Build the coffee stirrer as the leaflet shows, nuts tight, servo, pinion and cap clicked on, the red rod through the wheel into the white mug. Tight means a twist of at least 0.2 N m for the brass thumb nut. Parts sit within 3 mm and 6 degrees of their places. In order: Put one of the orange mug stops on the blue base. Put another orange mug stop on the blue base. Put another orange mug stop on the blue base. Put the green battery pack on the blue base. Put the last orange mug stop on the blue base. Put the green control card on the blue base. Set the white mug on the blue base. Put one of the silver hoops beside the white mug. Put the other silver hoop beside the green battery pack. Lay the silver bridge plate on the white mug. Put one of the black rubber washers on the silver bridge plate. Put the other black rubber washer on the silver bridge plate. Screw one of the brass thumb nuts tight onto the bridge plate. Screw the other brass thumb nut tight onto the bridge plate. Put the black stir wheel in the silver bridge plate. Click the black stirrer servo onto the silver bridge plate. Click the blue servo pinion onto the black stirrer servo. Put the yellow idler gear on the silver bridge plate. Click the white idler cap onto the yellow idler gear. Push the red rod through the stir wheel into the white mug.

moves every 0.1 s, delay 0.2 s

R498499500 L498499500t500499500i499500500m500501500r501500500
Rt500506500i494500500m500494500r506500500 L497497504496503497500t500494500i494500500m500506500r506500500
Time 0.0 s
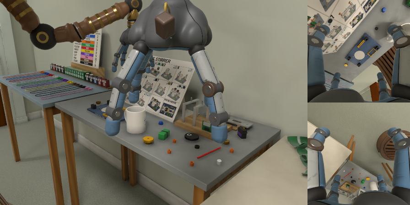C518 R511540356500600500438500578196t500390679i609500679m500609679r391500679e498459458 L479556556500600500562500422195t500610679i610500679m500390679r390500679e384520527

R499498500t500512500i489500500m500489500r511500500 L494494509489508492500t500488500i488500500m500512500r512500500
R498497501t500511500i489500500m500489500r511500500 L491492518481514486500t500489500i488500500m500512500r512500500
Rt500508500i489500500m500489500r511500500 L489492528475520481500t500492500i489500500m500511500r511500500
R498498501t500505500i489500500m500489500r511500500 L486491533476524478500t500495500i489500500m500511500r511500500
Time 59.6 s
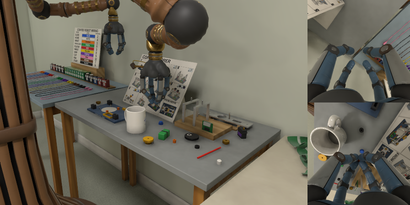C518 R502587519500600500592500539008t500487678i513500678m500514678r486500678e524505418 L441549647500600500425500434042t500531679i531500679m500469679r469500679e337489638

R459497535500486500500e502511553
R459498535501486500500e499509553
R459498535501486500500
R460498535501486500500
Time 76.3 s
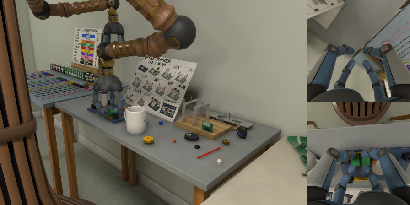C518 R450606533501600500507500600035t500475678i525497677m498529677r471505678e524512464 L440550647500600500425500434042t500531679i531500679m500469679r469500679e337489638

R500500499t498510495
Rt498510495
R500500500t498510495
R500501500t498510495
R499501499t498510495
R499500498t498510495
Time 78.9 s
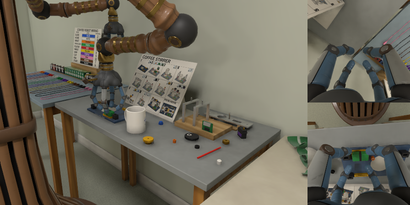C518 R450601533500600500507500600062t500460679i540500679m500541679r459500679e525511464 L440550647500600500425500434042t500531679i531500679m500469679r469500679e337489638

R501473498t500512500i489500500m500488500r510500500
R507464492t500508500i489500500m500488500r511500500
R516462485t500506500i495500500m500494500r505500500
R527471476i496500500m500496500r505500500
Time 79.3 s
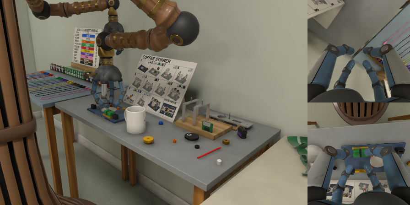C518 R450593533500600500507500600046t500468679i534500679m500534679r465500679e526509464 L440550647500600500425500434042t500531679i531500679m500469679r469500679e337489638

R536483469t500505498i495500498m500495497r504500498e521467460
R540491466t500501500i498500500m500499500r502500500e519465454
R541495465e514466450
R540496465r500500501e510465450
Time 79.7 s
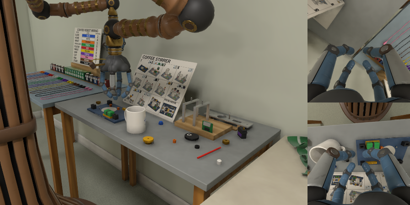C518 R464582522501600501507499600034t500473678i527500678m500527678r472500678e534498451 L440550647500600500425500434042t500531679i531500679m500469679r469500679e337489638

R540496465t500499500
R540496465
R540496466
R540497466
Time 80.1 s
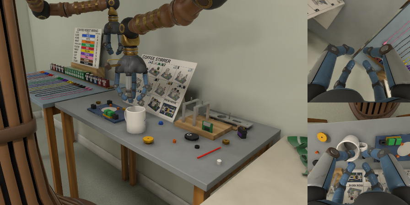C518 R482581507500600501507499600037t500472679i528500679m500529679r472500679e539482428 L440550647500600500425500434042t500531679i531500679m500469679r469500679e337488638

R540497466
R540497465
R540499465e492464469
R539503466
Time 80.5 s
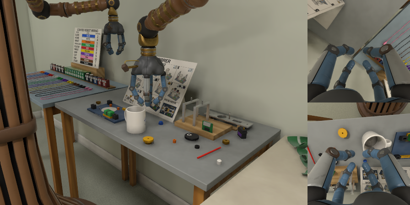C518 R500579492500600500507500600038t500472679i528500679m500529679r472500679e537466408 L441549647500600500425500434042t500531679i531500679m500469679r469500679e337489638

R538508468
R534520472
R526532477e485522482
R514541486500500500500e485540489
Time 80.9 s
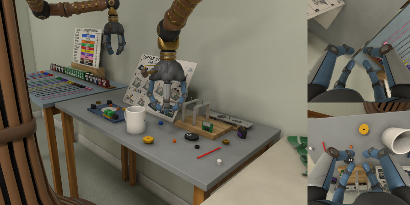C518 R518582478500600500507500600038t500471679i528500679m500529679r472500679e533453394 L441549647500600500425500434042t500531679i531500679m500469679r469500679e337489638

R505545495
R500539500
R498527501e493529502
R497513500e492520498
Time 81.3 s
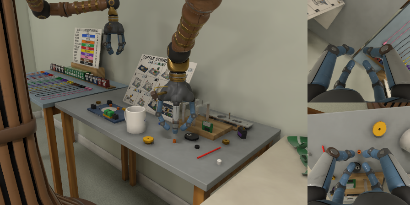C518 R524601473499600500507500600038t500471679i528500679m500529679r472500679e528465390 L441549647500600500425500434042t500531679i531500679m500469679r469500679e337488638

hold
hold
hold
hold
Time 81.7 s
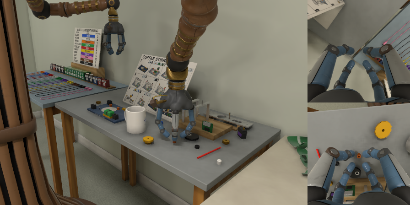C518 R524606473500600500507500600038t500471679i528500679m500529679r472500679e525473390 L441549647500600500425500434042t500531679i531500679m500469679r469500679e337488638

hold
R499499501
hold
hold
hold
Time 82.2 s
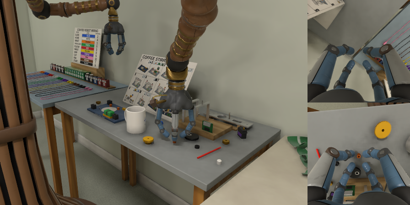C518 R524606473500600500507500600038t500471679i528500679m500529679r472500679e525473390 L441550647500600500425500434042t500531679i531500679m500469679r469500679e337489638

R498506500t500505500i495500500m500494500r505500500
R498512499
R499514499t500505500i495500500m500494499r505500500
R500512500t500505500i494500500m500493499r505500500
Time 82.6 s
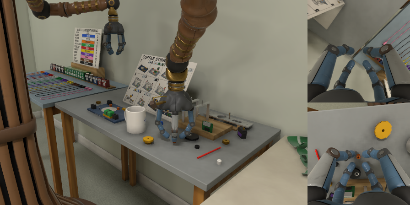C518 R524608474500600500507500600033t500474679i526500679m500526680r474500679e525474390 L441549647500600500425500434042t500531679i531500679m500469679r469500679e337488638

R499507500t500505500i495500500r505500500
Rt500505500i495500500m500495500r505500500
Rt500505500i495500500m500495500r505500500
Rt500505500i495500500m500495500r505500500
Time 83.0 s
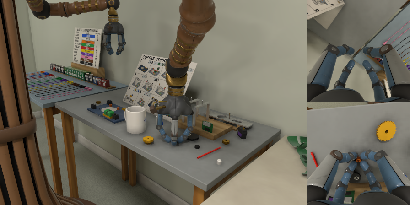C518 R524612473500600500507500600019t500481679i520500679m500519679r480500679e525477391 L440549647500600500425500434042t500531679i531500679m500469679r469500679e337488638

Rt500505500i495500500m500495500r505500500
Rt500500499i495500500m500499500r505500500
Rt500502499i498500499m500498499r502500499
Rt500506497i493500496m500492496r507500496
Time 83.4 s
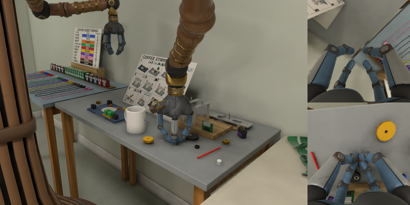C518 R524612474500600500507500600010t500485680i515500679m500515680r485500680e525477391 L440550647500600500425500434042t500531679i531500679m500469679r469500679e337489638

Rt500510495i488500492m500487492r512500492
Rt500511494i485500491m500484491r515500491
hold
Ri486500492m500485492
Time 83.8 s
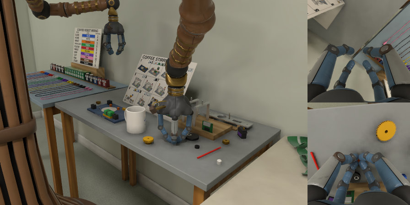C518 R524612474500600500507500600008t500487678i513500678m500514678r486500678e525477391 L441550647500600500425500434042t500531679i531500679m500469679r469500679e337489638

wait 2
R499490499
R499475499
R499460500
R497452502
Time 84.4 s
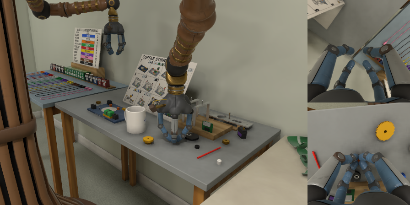C518 R524609473500600500507500600008t500487678i513500678m500514679r486500678e525476391 L441550647500600500425500434042t500531679i531500679m500469679r469500679e337489638

R490453509499499500500
R481459517499497501500
R471470526500495501500e515493519
R465481532500495500500e517506527
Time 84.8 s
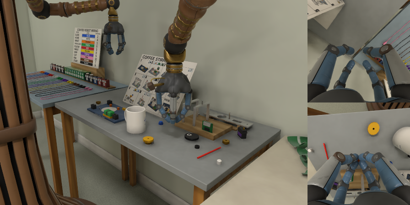C518 R521589476500600500506500600007t500487678i513500678m500514679r486500678e526464388 L440549647500600500425500434042t500531679i531500679m500469679r469500679e337488638

R462490535500494500500
R461496536500493500500
R461499536500494500500
R461500536500494500500
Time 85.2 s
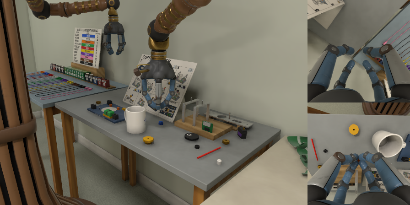C518 R506582490500600500497500600007t500487678i513500678m500514679r486500678e533466398 L441549647500600500425500434042t500531679i531500679m500469679r469500679e337489638

R461501535500493500500
R460501535500493500500
R461501536500494500500e505527555
R461501536500494500500e503524557
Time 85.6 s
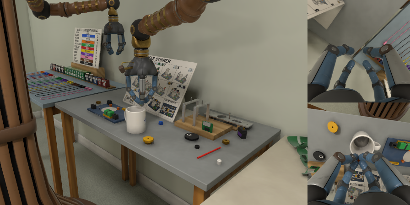C518 R489582506500600500487500599007t500487678i513500678m500514679r486500678e538479418 L441549647500600500425500434042t500531679i531500679m500469679r469500679e337489638

R461501535500494500500
R462501535501494500500
R462501535501494500500
R461501534500493500500i486501492m499485491
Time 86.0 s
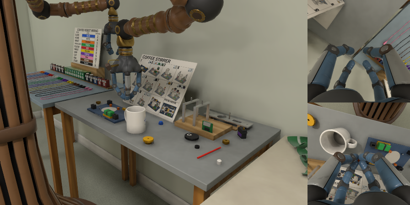C518 R471583522500600499478501598007t500487678i513500678m500514679r486500678e538490443 L441550647500600500425500434042t500531679i531500679m500469679r469500679e337489638

R461501534500493501500
R462501535501494501500
R462501535501494500500e480513551
R462503534501494500500e478511551
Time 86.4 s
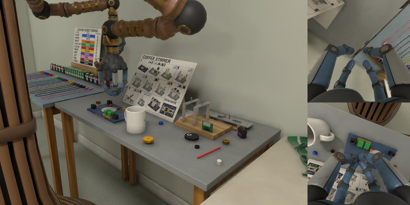C518 R454583538500600499468501595007t500487678i513500678m500513679r486500678e532500467 L440550647500600500425500434042t500531679i531500679m500469679r469500679e337489638

R463509533501494500500e475512546
R467517531501494500500
R477529521502496500500
R488539510502498500500
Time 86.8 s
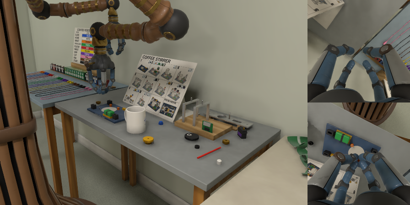C518 R437587554500600498459502591007t500487678i513500678m500513679r486500678e521506490 L440550647500600500425500434042t500531679i531500679m500469679r469500679e337489638

R496536503
R500527499
R501514498
hold
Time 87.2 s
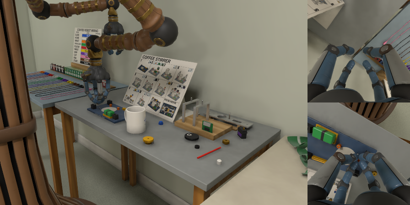C518 R432602559501600499457501590007t500487678i513500678m500513679r486500678e512513496 L440550647500600500425500434042t500531679i531500679m500469679r469500679e337489638

hold
Rr513499492
hold
hold
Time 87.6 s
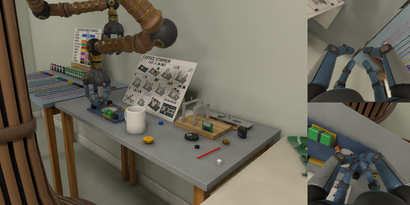C518 R432604559500600500457501590007t500487678i513500678m500513679r486500678e511514495 L440550647500600500425500434042t500531679i531500679m500469679r469500679e337489638

R501500498
R501500497
hold
hold
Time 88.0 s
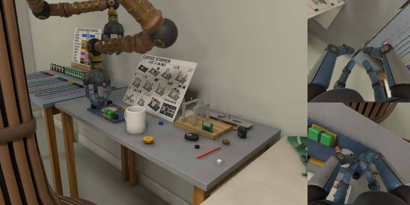C518 R432604558500600500457500590007t500487678i513500678m500513679r486500678e511514495 L440550647500600500425500434042t500531679i531500679m500469679r469500679e337489638

hold
R501501499
R501503499e502497501
R501504499500500501500
R501504499
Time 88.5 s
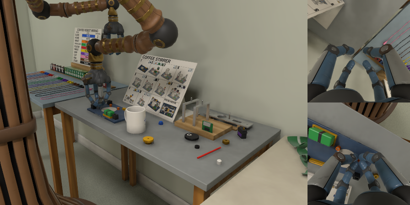C518 R432605558500600500457500590007t500487678i513500678m500513679r486500678e512514494 L440550647500600500425500434042t500531679i531500679m500469679r469500679e337489638

R501505498
R500505498
R500505499
R500504499
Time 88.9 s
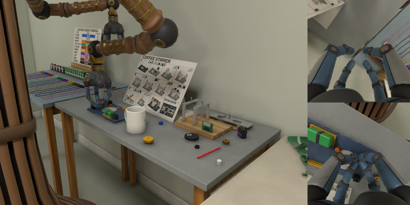C518 R433607558500600500457500590007t500487678i513500678m500513679r486500678e512514494 L440550647500600500425500434042t500531679i531500679m500469679r469500679e337488638

R500504499
hold
R500499499
hold
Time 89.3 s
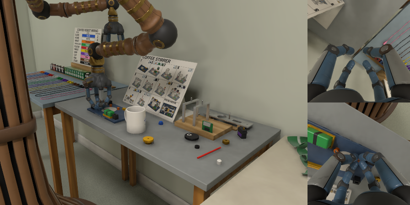C518 R433609558500600499457500590007t500487678i513500678m500513678r486500678e511515494 L440550647500600500425500434042t500531679i531500679m500469679r469500679e337488638

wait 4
Rt500509495i487500493r512500494
R500499498t500504498i494500497m500493496r506500497
Rt500499500i500501500m500501500r500500499
Ri501500500r499500500
R500499499t500499500i502500500m500501500r499500500
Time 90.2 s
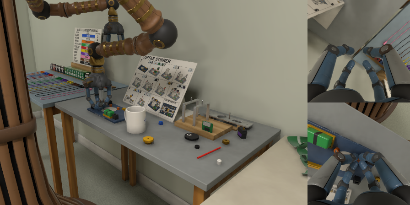C518 R433609558499600500457500590009t500486679i513500679m500514679r485500679e511515494 L440550647500600500425500434042t500531679i531500679m500469679r469500679e337488638

Rt500498500m500502500r498500500
R500497499t500497499i503500499m500503499r497500499
R500486499t500491500i509500500m500509500r491500500
R500473498t500486500i515500500m500514500r486500500
